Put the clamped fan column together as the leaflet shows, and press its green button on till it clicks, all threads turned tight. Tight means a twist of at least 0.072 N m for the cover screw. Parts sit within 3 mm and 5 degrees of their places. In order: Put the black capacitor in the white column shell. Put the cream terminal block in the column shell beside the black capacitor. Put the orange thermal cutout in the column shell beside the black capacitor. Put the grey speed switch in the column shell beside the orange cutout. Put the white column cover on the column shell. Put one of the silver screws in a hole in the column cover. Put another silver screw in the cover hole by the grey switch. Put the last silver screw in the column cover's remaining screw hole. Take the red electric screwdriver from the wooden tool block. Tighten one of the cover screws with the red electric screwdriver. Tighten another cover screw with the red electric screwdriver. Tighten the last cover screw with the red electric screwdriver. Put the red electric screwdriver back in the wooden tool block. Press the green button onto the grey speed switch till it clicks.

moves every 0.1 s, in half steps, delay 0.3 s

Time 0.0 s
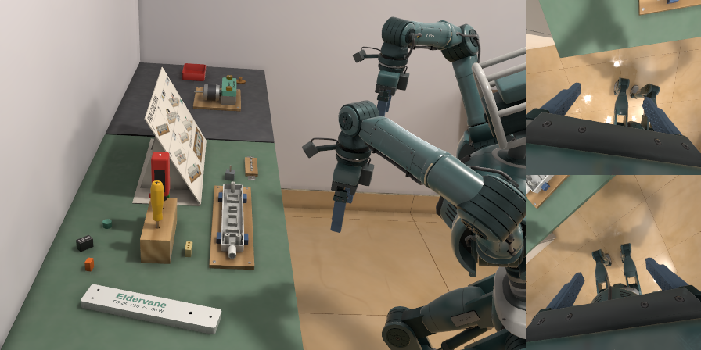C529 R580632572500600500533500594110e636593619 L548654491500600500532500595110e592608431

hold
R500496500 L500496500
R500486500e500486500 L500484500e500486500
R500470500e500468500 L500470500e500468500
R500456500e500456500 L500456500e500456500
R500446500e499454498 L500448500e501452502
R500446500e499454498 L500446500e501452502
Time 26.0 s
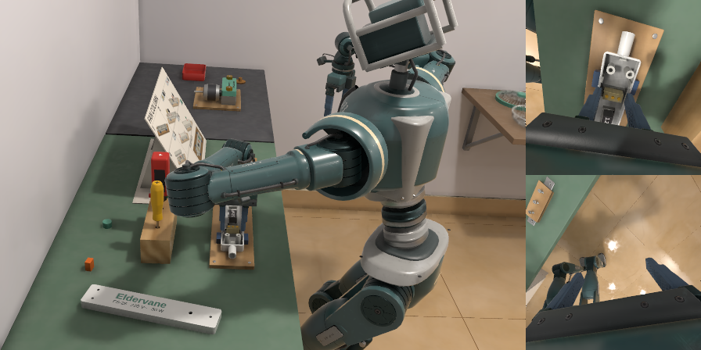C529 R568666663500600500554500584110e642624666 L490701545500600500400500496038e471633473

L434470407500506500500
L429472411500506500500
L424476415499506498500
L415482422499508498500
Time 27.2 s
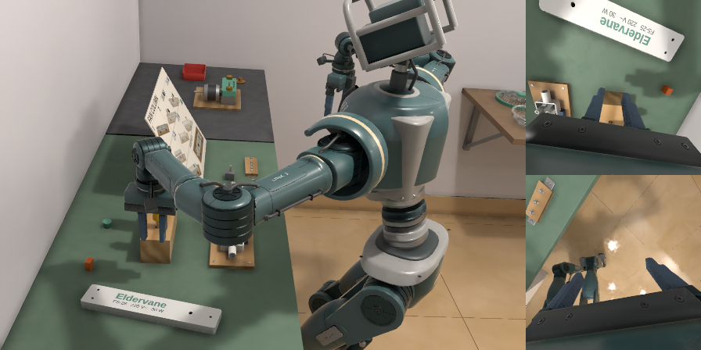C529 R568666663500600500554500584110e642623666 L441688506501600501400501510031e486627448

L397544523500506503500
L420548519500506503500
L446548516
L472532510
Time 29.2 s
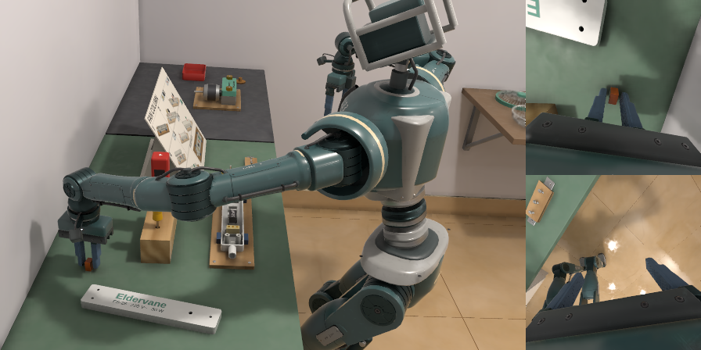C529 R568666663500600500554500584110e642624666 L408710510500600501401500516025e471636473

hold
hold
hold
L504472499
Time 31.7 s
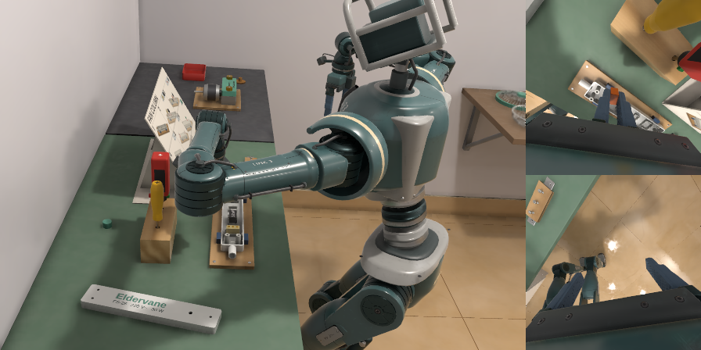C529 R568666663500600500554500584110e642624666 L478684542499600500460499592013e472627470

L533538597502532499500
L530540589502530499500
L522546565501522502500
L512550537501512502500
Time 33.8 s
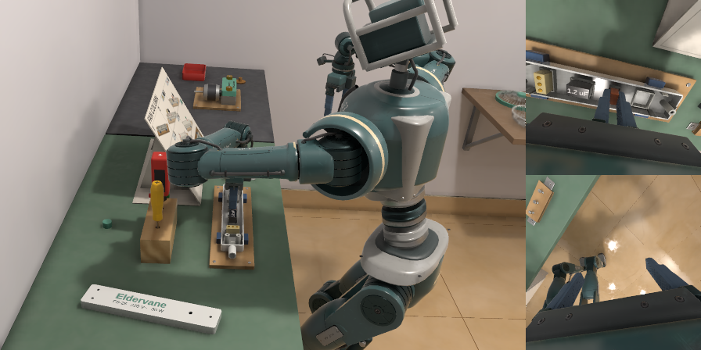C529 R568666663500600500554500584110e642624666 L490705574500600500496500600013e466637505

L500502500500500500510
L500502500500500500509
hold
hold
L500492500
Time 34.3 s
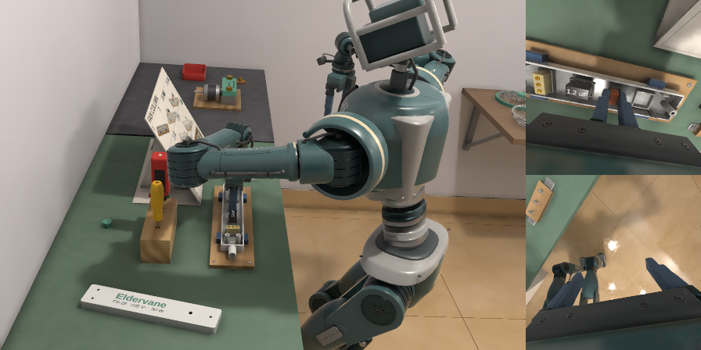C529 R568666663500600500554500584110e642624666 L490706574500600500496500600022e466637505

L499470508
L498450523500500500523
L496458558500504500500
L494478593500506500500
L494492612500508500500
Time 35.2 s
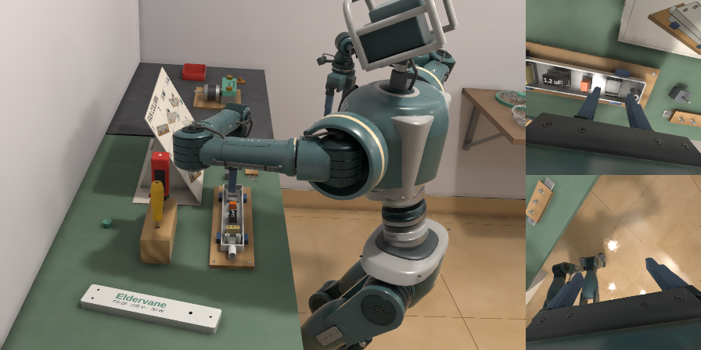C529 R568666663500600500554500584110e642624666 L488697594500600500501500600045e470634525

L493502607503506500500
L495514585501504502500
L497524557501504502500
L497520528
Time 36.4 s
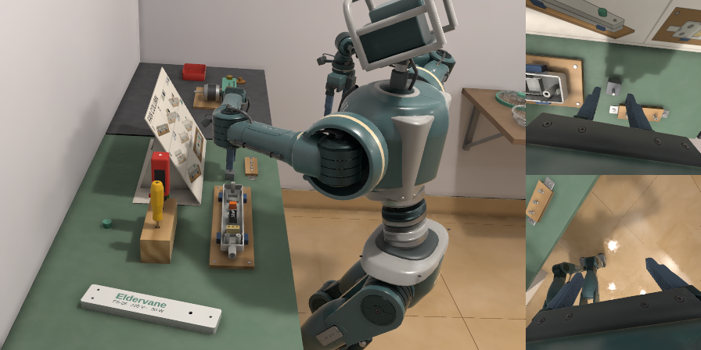C529 R568666663500600500554500584110e642624666 L486703628500600501508499600044e487639553

hold
hold
L500500500500500500479
hold
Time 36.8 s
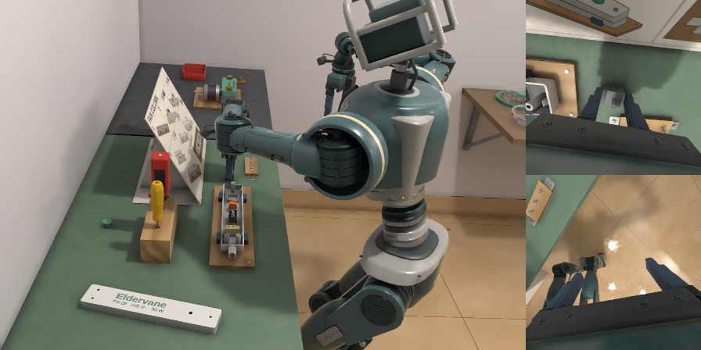C529 R568666663500600500554500584110e642624666 L486710628499600500508500600039e489642554

hold
hold
hold
hold
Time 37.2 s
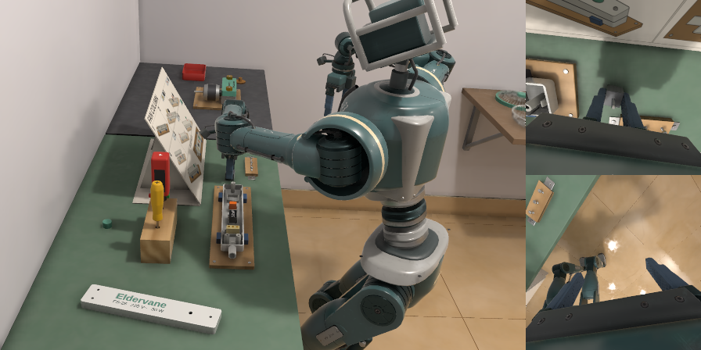C529 R568666663500600500554500584110e642624666 L486710628499600500508500600028e489642554

L500476497
L500450490
L500438466502496499500
L503446438500494500500
L506460417500492500500
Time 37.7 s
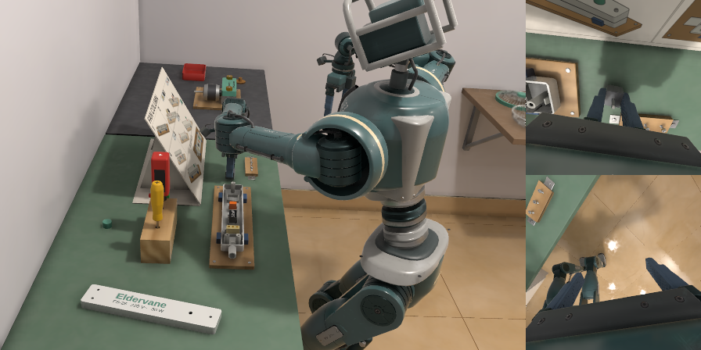C529 R568666663500600500554500584110e642624666 L486705627499600500508500600027e487639553

L509472404499492498500
L508480400499490498500
L508484400499490498500
L508494406499490498500e468490417
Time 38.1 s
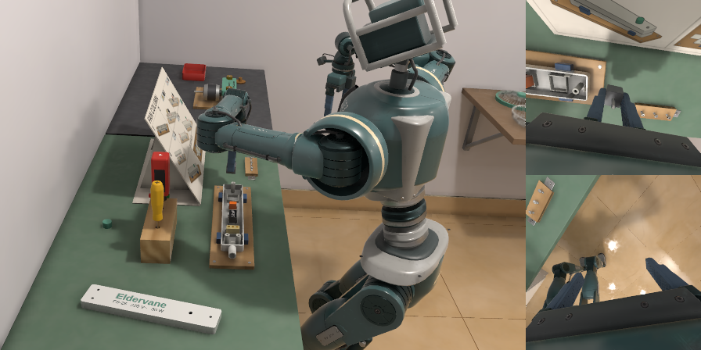C529 R568666663500600500554500584110e642624666 L487697611499600501503499600027e475634537

L508506416499492498500e477496428
L505528444e487506453
L504544471
L501534489
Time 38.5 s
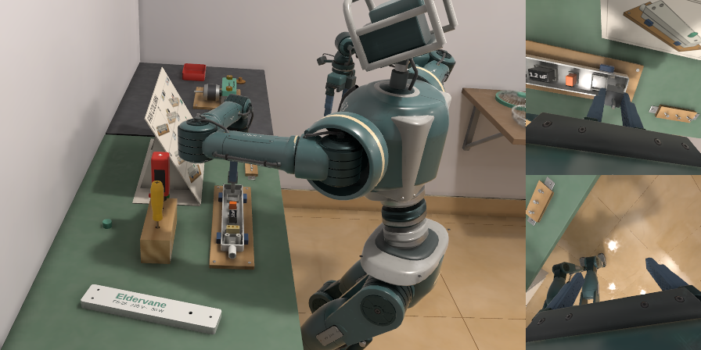C529 R568666663500600500554500584110e642624666 L489695594499600501497499600027e469632524

L500514497
hold
hold
hold
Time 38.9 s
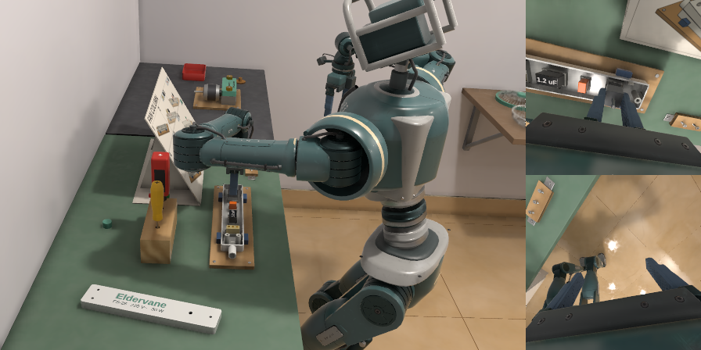C529 R568666663500600500554500584110e642624666 L489701588500600501496499600027e468634517

L500504500500498500500
L500508500
L500512500
L498510501
L498510501
L500510500
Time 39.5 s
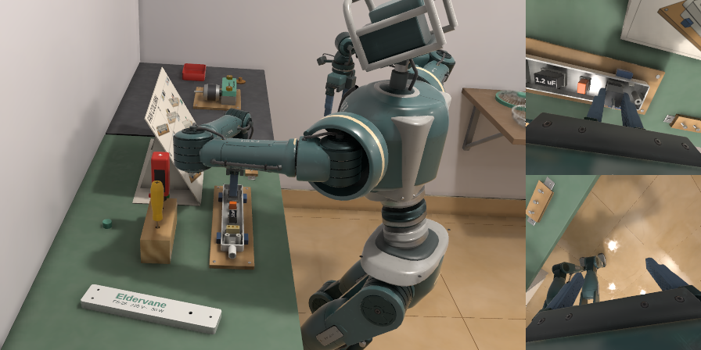C529 R568666663500600500554500584110e642624666 L489702588500600500495499600027e468635517

L500510500
L500510500
hold
L500504500
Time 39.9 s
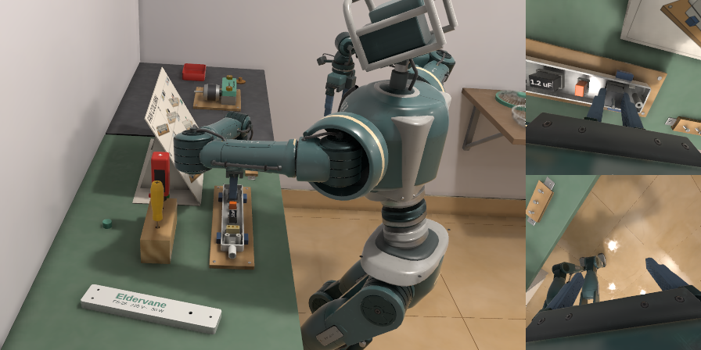C529 R568666663500600500554500584110e642624666 L489704588500600501495499600027e468636518

hold
hold
L500502500500500500510
L500502500500500500509
hold
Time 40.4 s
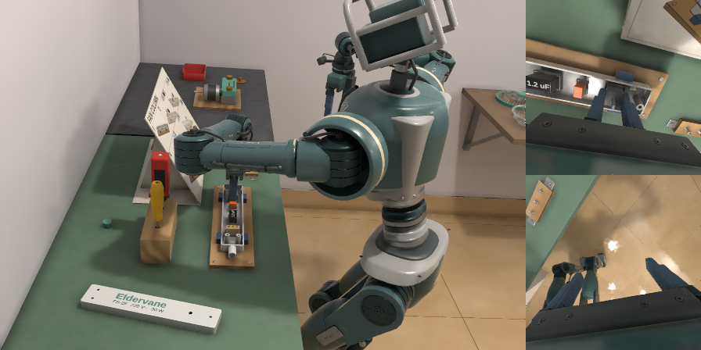C529 R568666663500600500554500584110e642624666 L489705589499600500495500600027e468637518

hold
L500494500
L499472498
L496450493500502500539
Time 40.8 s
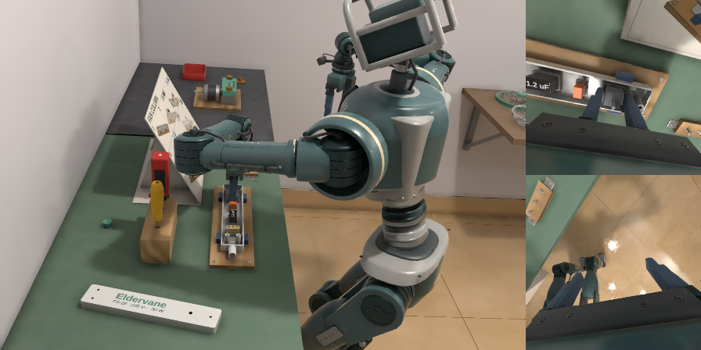C529 R568666663500600500554500584110e642624666 L489706589499600500495500600036e468637518

L487442469500510500500
L478450443500518500500
L471478421500524500500
L467506410500528500500
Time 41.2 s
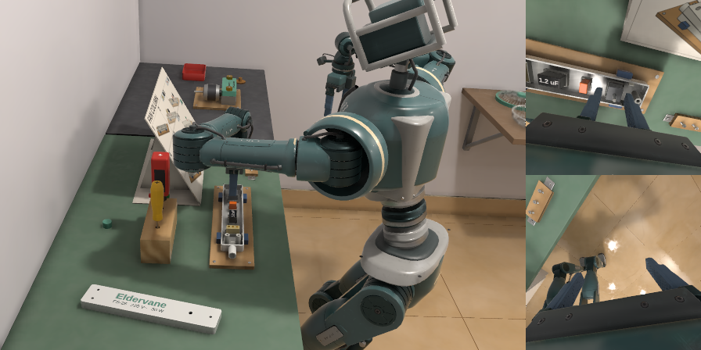C529 R568666663500600500554500584110e642624666 L488697586499600500498500600048e467633515

L466522406499528498500
L465524407499528498500
L465522407497530500500
L466522406498530501500
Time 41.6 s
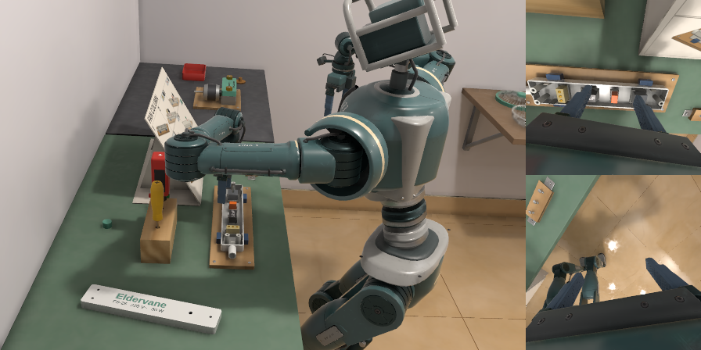C529 R568666663500600500554500584110e642624666 L482696568500600501517499599075e466631495

L466522409500528500500
L467522410500526500500
L472518425499524498500
L478514443497518500500e522492448
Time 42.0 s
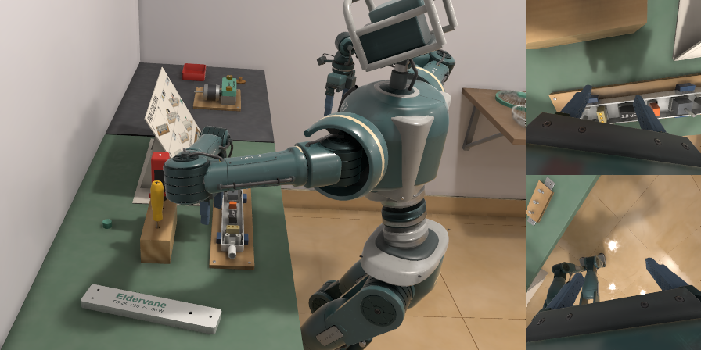C529 R568666663500600500554500584110e642624666 L475701549500600501537499593075e470632475

L489508468498510501500
hold
L500500500
hold
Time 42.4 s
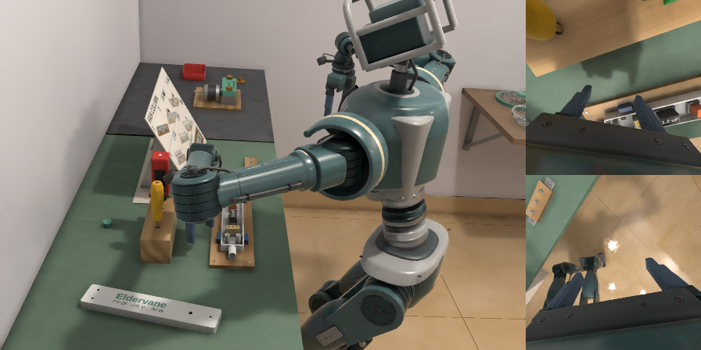C529 R568666663500600500554500584110e642624666 L471704537500600500548500588075e474631465

B500501502
B500505510
B501512525
B503521541
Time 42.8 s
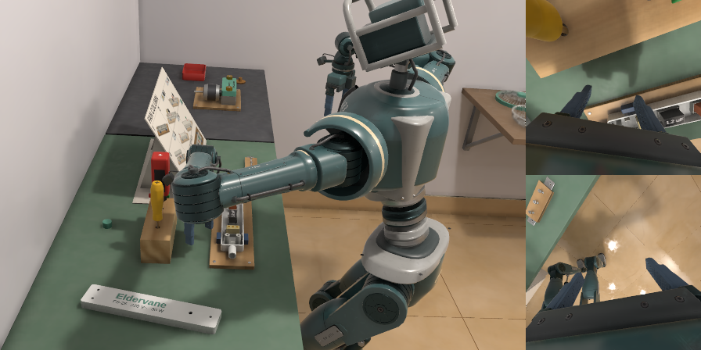C529 R567666663500600500554500584110e641624666 L471704536499600500549500587075e475631464

B504528554
B504532561
B504532563
B504530559
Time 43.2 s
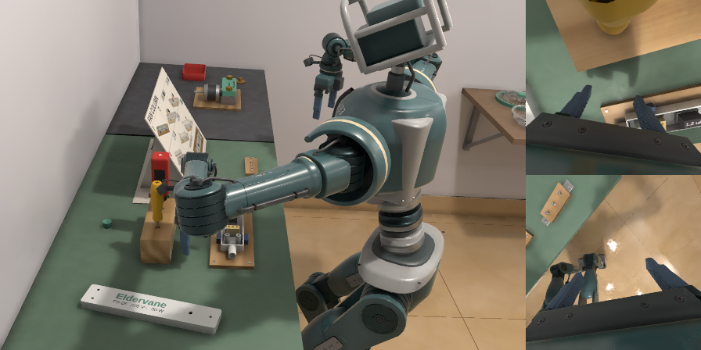C529 R550666655500600500545500589110e623624665 L467704519499600500539500592075e479631447

B503525550
B502519537
B501510520
hold
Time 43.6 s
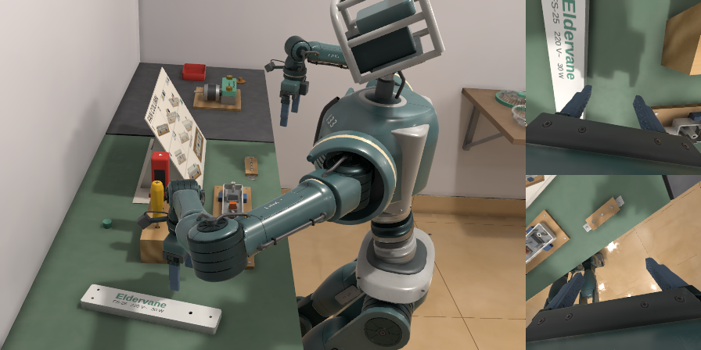C529 R526666639500600500531500595110e600624661 L465704492499600500525500597075e486631426

hold
hold
hold
hold
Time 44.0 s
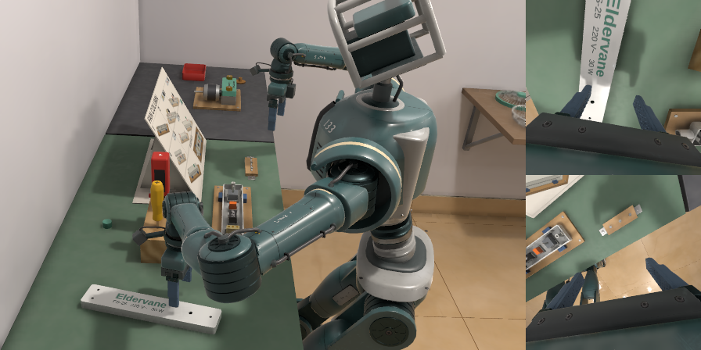C529 R519666634500600500526500597110e589624658 L465704483499600500520500598075e492631415

hold
L497500500
L482496491
L462490482
L444484473
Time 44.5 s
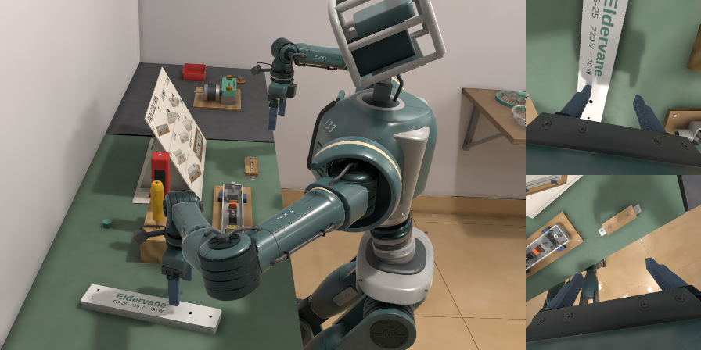C529 R519666634500600500526500597110e589624658 L465704483499600500520500598075e492631415

L435484471
L446498475500498500500
L463516484
L484516493
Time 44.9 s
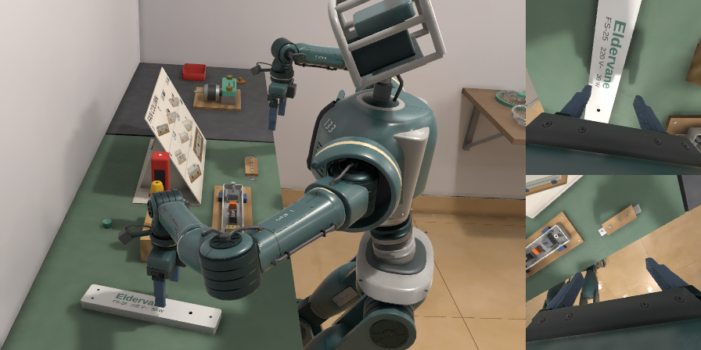C529 R519666633500600500526500597110e589624658 L455701479500600500520500598075e492630415

L495506497
hold
hold
L501520502
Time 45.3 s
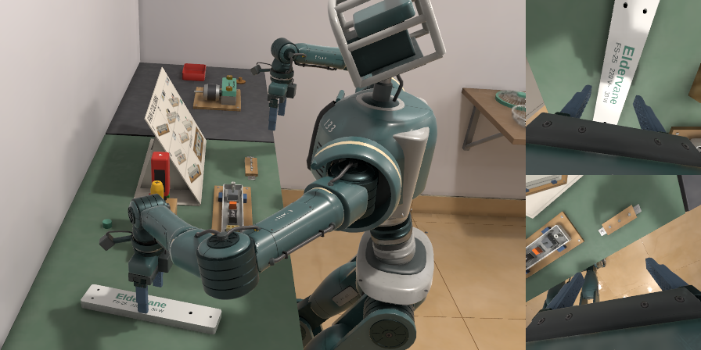C529 R519666633500600500526500597110e589624658 L450703476500600500519500598075e491631416

L500538503503500500494
L501546502
L500540500
L500526500
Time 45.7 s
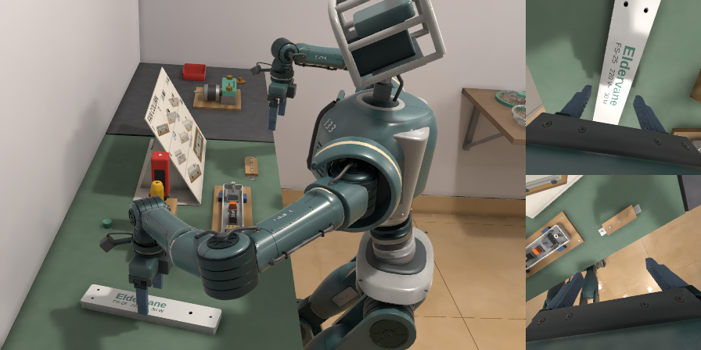C529 R519666633500600500526500597110e589624658 L450706477500600500519500598074e491631416

hold
hold
L500498500500500500479
hold
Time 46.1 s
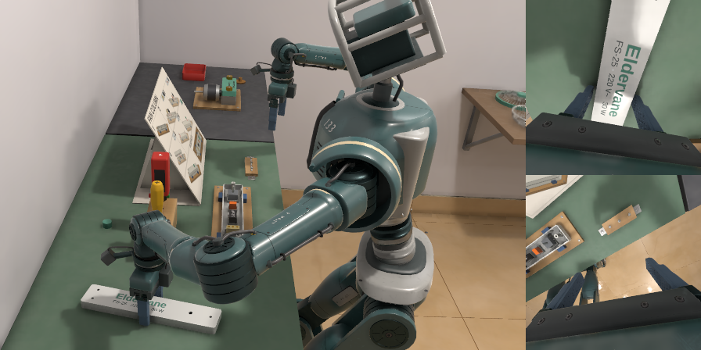C529 R519666633500600500526500597110e589624658 L450713477500600501519499598069e490634417

hold
L500500500
hold
hold
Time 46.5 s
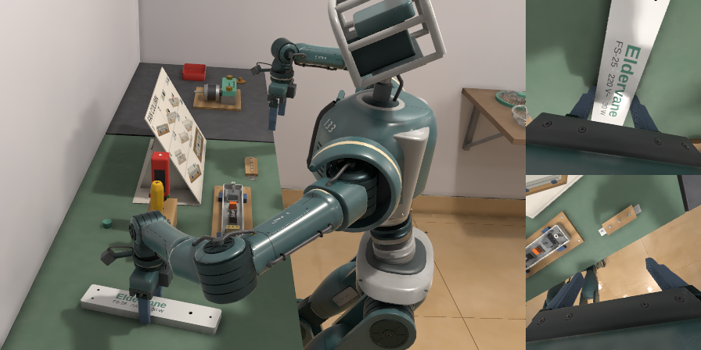C529 R519666633500600500526500597110e589624658 L450713477500600501519499598058e490634417

L500474500
L500444503
L504418515500492500500
L516414531500482500500e492470506
L527434558500466500500
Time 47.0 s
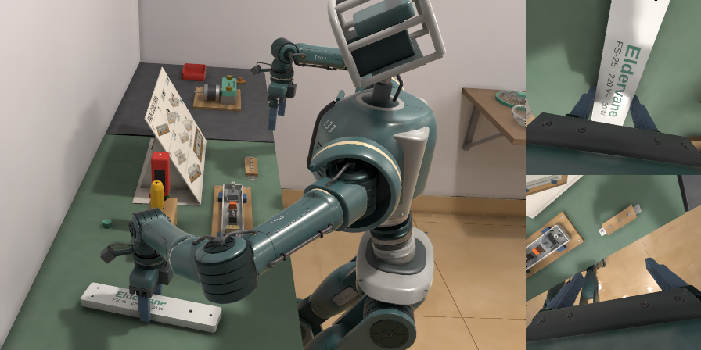C529 R519666633500600500526500597110e589624658 L450709476499600501519499598058e491634417

L536462582499454498500
L543486596499446498500
L543494599500444500500
L546498600500442500500e452502571
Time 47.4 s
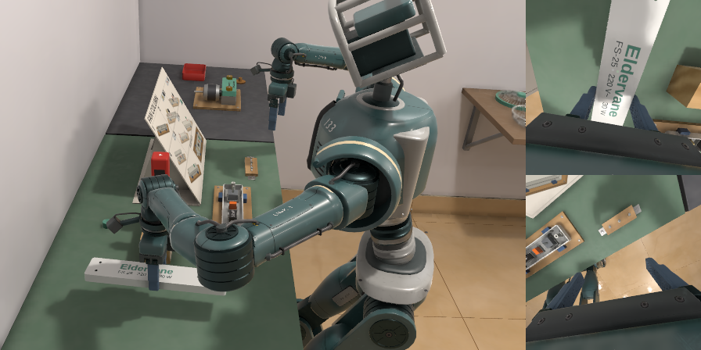C529 R519666633500600500526500597110e589624658 L455694488499600501497499600058e487628420

L546500600500442500500e454502577
L546500600500442500500e456500585
L545498598502442499500
L545498598502442499500
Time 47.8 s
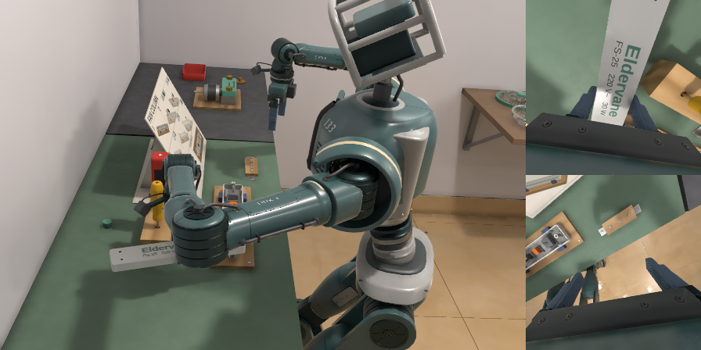C529 R519666633500600500526500597110e589624658 L464693508499600500458500591058e477629435

L543496599501442502500
L545498598500444500500
L544498601500442500500
L546498600502442499500
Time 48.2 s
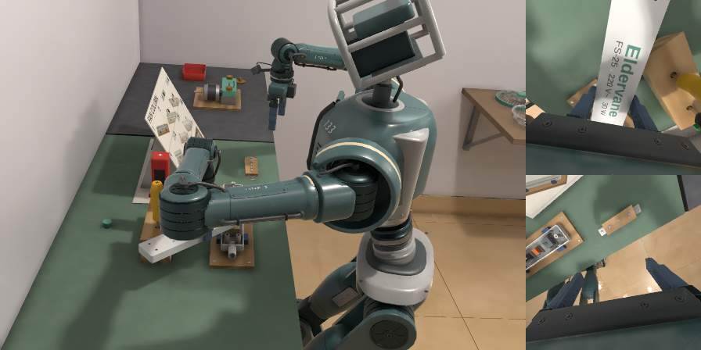C529 R519666633500600500526500597110e589624658 L473693529500600500425500566058e470630454

L545498598501442502500
L545496598501444502500
L542498595500446500500
L535508577502454499500
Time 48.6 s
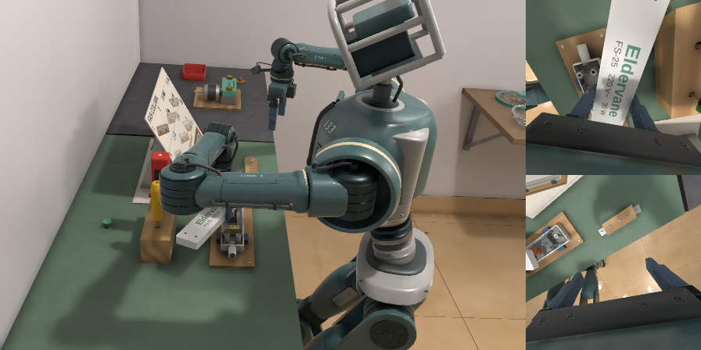C529 R519666633500600500526500597110e589624658 L482693549500600500405500531058e468632476

L525516552502468499500
L512514527501484502500
L505504509501494502500
L501500502
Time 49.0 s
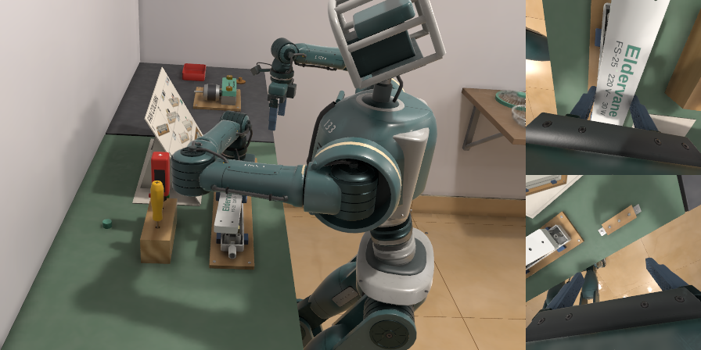C529 R519666634500600500526500597110e589624658 L489694564500600500400500501058e470633491

hold
hold
L499504498
L500508497
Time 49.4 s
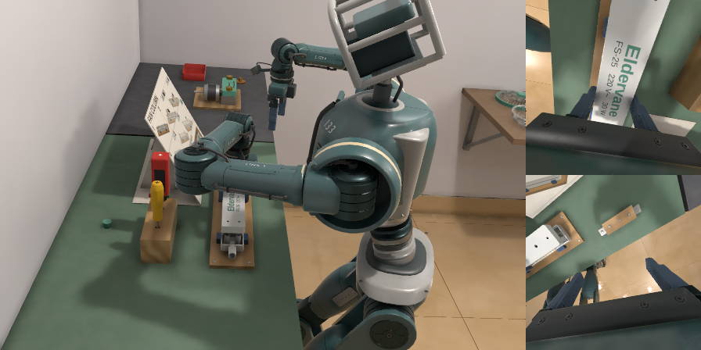C529 R519666633500600500526500597110e589624658 L490695567500600500400500496058e471634494

L500512497
L500512500
L500512500
L500512500
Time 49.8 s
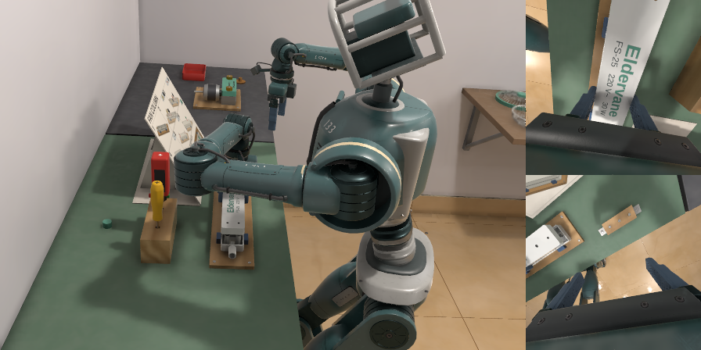C529 R519666633500600500526500597110e589624658 L490697566500600500400500496058e471635494

L502510499
L500510500
L500510500
L500510500
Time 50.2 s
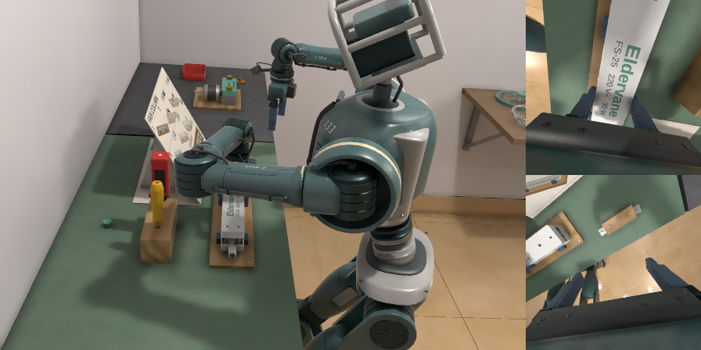C529 R519666633500600500526500597110e589624658 L490699566500600500400500496058e472636494

L500510500
L500510500
L500510500
L500510500
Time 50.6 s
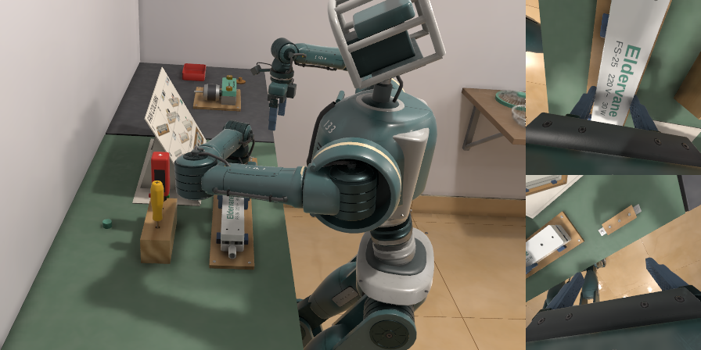C529 R519666633500600500526500597110e589624658 L490701566500600500400500496058e472638494

L500510500
L500508500
hold
hold
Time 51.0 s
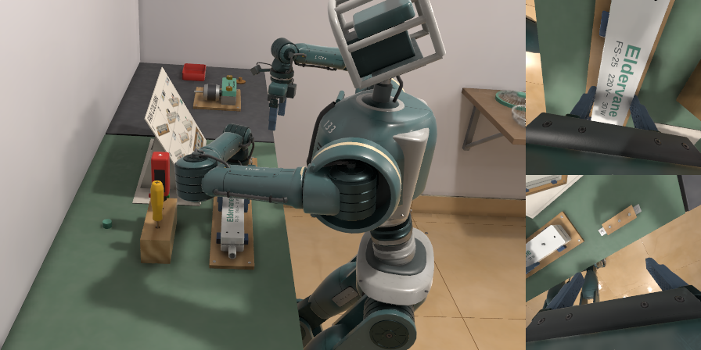C529 R519666633500600500526500597110e589624658 L490703566500600500400500496058e472639494

R490522503500506500460 L500502500499500498510
R479544507500514500460 L500498500499500498509
R469568510500522500460 L499474496
R463578512500526500460 L497446487
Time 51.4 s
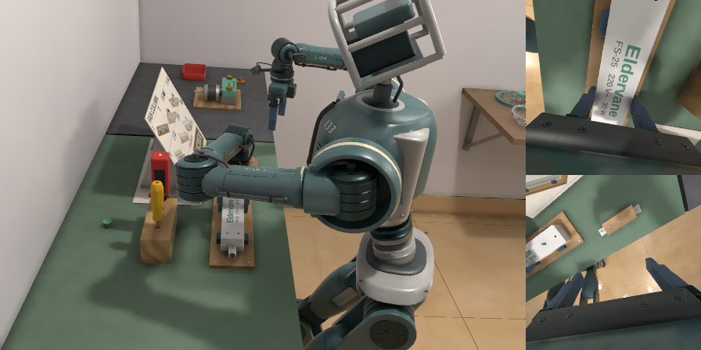C529 R519667633500600500526500597109e589624658 L490704566499600500400499496058e472639494

R462586513500528500460 L491440455
R461588512500530500460e455498506 L486452423502502499500
R461588512500530500460e451502504 L481468399502504499500
R462584511500526500466e447506502 L479480390
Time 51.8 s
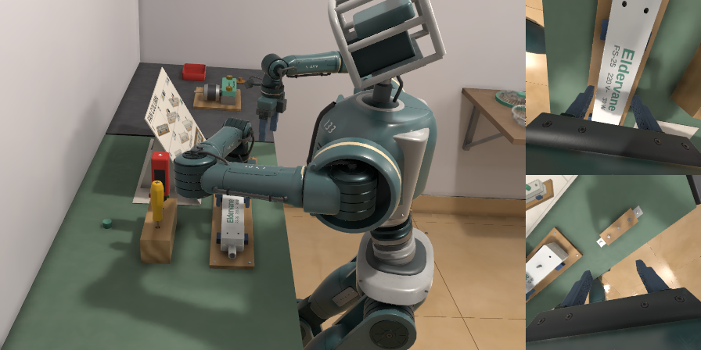C529 R512683636501600500544500590069e582622659 L490695563500600500400500496067e470634490

R471574509500520500500 L479488387497504500500
R483560504500512500500 L479490387497504500500
R493534504 L479490387499504498500
L479490387500504500500
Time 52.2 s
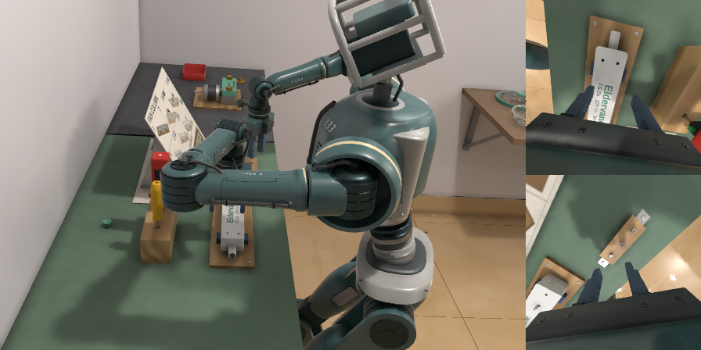C529 R504701638502600500559499580033e572623659 L486690541500600501400500499067e468631468

L479488387
L479488387497504500500e545482382
L479488387499504498500
L481490389499504498500
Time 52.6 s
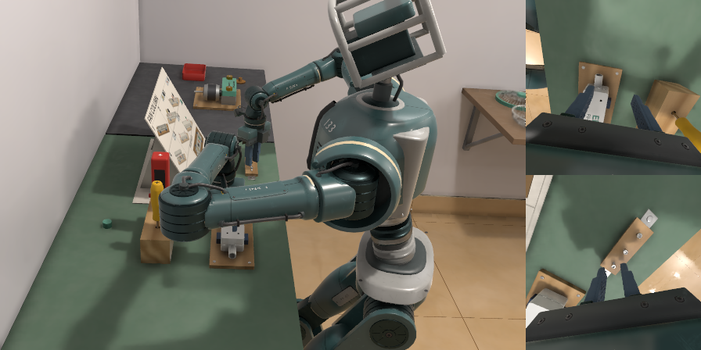C529 R504705639502600500561499579026e570623659 L482688517500600501400500501067e473629442

L481488389
L479488387497504500500
L479488387
L479490387500504500500
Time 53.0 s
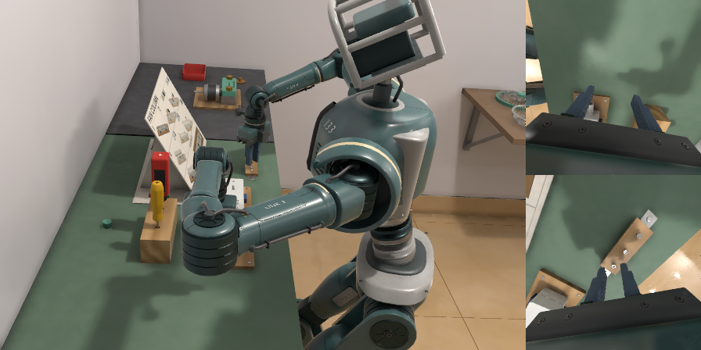C529 R503705639501600500561499579026e570624659 L478686494500600500400500504067e487627420

L479490387500504500500
L480488392
L483490405499504498500
L486492423
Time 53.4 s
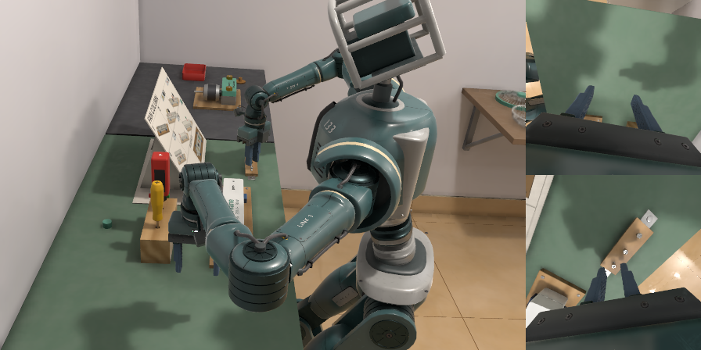C529 R503705639501600500561499579026e570624659 L474684474500600501400500506067e502627407

L493496457
L497498484
hold
hold
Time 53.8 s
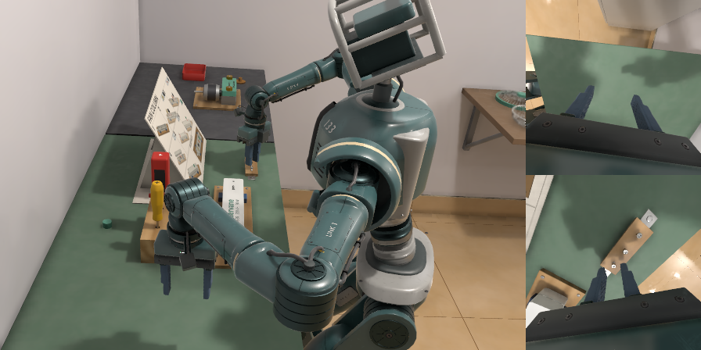C529 R504705639501600500561499579026e570624659 L471682455501600501400501509067e520627398

hold
hold
L500502503
hold
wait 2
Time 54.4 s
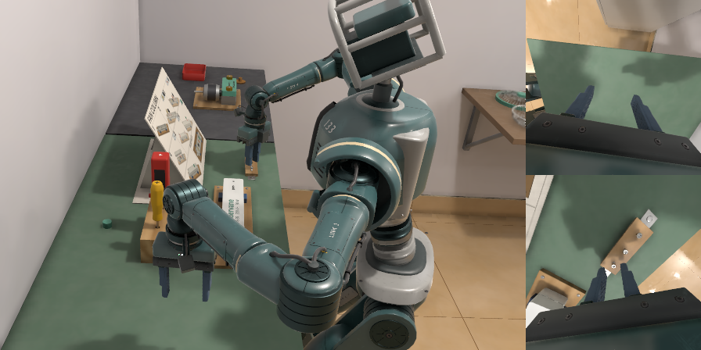C529 R504705639502600500561499579026e570624659 L471682455501600500400501508067e520627398

R500520500498502501494
R500536500500502503474
R503532500
hold
